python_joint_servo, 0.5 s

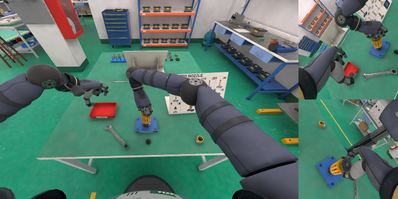R joints 83 -9 -99 45 108 -113 -152, 497 20 182, -1 0 -100, -88 -47 1, 46, tips 15 16 124, 24 77 125, 7 77 125, -10 43 56, -22 41 51. L joints 56 69 -45 127 73 -73 24, 467 238 309, 0 0 -100, -87 49 0, 38, tips 15 -10 114, 15 -83 115, 7 -44 74, -10 -40 66, -21 -39 60. Torso joints 775. Base. Head 0 48. Camera 129 0 685, 67 0 -74, 0 -100 0
right.servo_j([1.449, -0.156, -1.728, 0.788, 1.884, -1.970, -2.649])
right.gripper.move(0.046)
right.move_thumb(0.015, 0.016, 0.124)
right.move_index(0.024, 0.077, 0.125)
right.move_middle(0.007, 0.077, 0.125)
right.move_ring(-0.010, 0.043, 0.056)
right.move_little(-0.022, 0.041, 0.051)
left.servo_j([0.981, 1.203, -0.792, 2.214, 1.280, -1.270, 0.410])
left.gripper.move(0.038)
left.move_thumb(0.015, -0.010, 0.114)
left.move_index(0.015, -0.083, 0.115)
left.move_middle(0.007, -0.044, 0.074)
left.move_ring(-0.010, -0.040, 0.066)
left.move_little(-0.021, -0.039, 0.060)
torso.move(0.775)
base.move(0.000, 0.000, 0.000)
head.move(0.001, 0.837)

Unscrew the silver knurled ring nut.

right.servo_j([1.449, -0.155, -1.728, 0.788, 1.885, -1.968, -2.640])
right.gripper.move(0.053)
right.move_thumb(0.015, 0.012, 0.124)
right.move_index(0.024, 0.080, 0.125)
right.move_middle(0.007, 0.081, 0.125)
right.move_ring(-0.010, 0.039, 0.063)
right.move_little(-0.022, 0.039, 0.057)
left.move_ring(-0.010, -0.040, 0.065)
